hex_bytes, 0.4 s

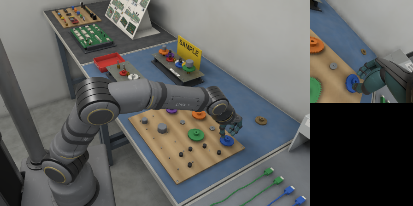R 252 627 600, -1 100 -1, 89 1 46, 21, tips 13 22 105, 20 56 105, 6 56 105. Base. Camera 669, 1 64 77, 100 -1 0

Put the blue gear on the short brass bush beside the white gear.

8067F57FF800800800BB7800800800800800800800800800800800800
